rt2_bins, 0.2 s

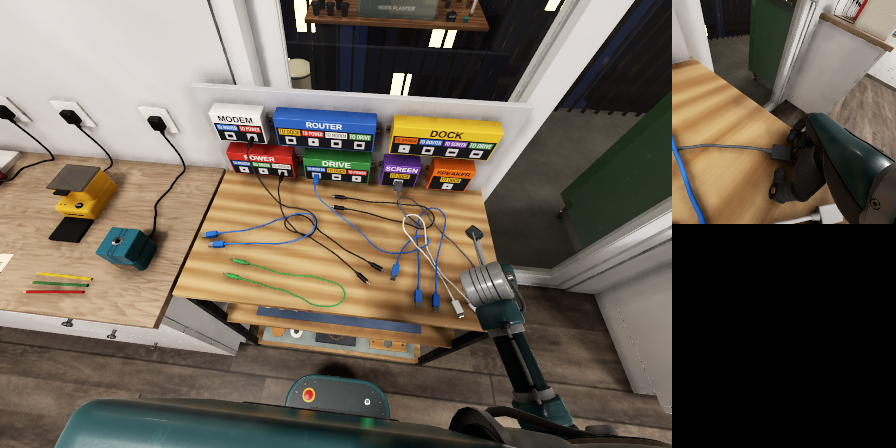R 423 -334 -3, 30 9 -95, 23 -97 -2, 27, tips 16 18 106, 16 76 107, 7 44 74, -10 41 65, -21 40 58. Base. Head 6 57. Camera 121 3 664, 54 6 -84, 10 -100 0

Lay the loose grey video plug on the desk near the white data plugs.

0 127 128 134 128 128 128 182 128 128 128 128 128 128 128 128 128 128 128 128 128 127 129 128 128 128 128 128
